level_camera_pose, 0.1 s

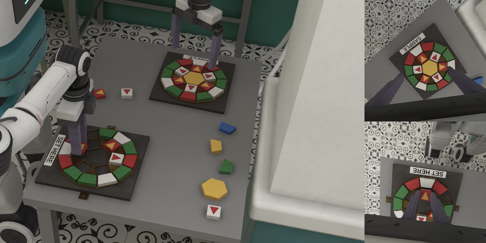R -179 1000 979, 1 100 0, 18 0 98, 30. L 107 948 1318, 0 100 0, 76 0 -64, 128. Base. Camera 1896, 5 68 73, 100 -8 0
R455750495501600500518500598030 L527737579500600500576500436128 B500500500

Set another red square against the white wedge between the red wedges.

R455752495501600500518500598020
